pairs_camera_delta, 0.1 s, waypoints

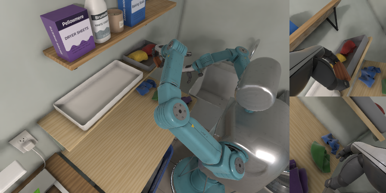R 266 -117 1107, -3 66 75, -88 -37 30, 69, tips 15 5 125, 21 88 126, 4 89 125. L 75 -197 860, -14 45 88, 39 84 -37, 55, tips 15 -11 124, 21 -80 125, 5 -81 125. Base. Camera 1787, 3 -66 -75

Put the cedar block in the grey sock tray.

R: position x=+0 y=-1 z=+0 rotation rx=+0.2 ry=-0.2 rz=+0.1 grip=+1 thumb thumb_x=+0 thumb_y=+0 thumb_z=+0 index index_x=+0 index_y=+0 index_z=+0 middle middle_x=+0 middle_y=-1 middle_z=+0 | L: position x=-11 y=-12 z=+13 rotation rx=+0.7 ry=-0.3 rz=-0.8 grip=-15 thumb thumb_x=+1 thumb_y=-17 thumb_z=-2 index index_x=+0 index_y=+10 index_z=-1 middle middle_x=+0 middle_y=+5 middle_z=-1 | base forward=+0 left=+0 turn_left=+0.0
